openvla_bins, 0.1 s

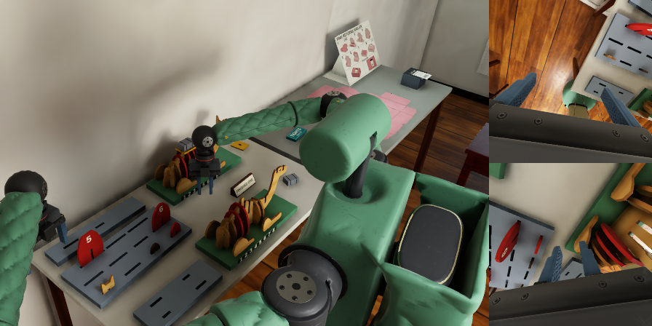R -144 102 1739, -2 91 41, 100 -2 8, 30. L -501 228 1193, -4 80 59, 47 -51 72, 110. Base. Camera 1296, 4 -80 -59

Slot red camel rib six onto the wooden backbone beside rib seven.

107 130 127 127 152 146 70 128 128 128 128 128 128 255 128 128 128
